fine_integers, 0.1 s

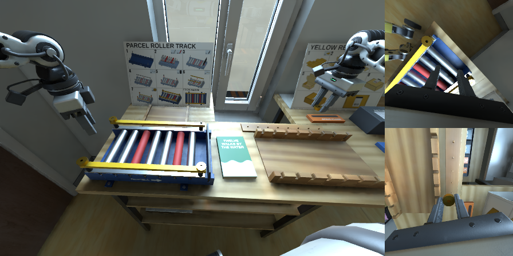R 404 -610 138, 0 -1 -100, 99 -10 0, 27. L 510 177 157, 1 0 -100, 98 21 1, 40. Base. Head -17 44. Camera 119 -24 448, 69 -21 -69, -29 -96 0
40406,-61021,13829,23240,21025,-44,2684,51026,17662,15686,19699,24406,76,3981,0,0,0,-2963,7598

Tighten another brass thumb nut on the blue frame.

41494,-55936,13855,20470,23816,-9,35,46397,19092,15448,20037,24176,63,3981,0,1,2,-2974,7598
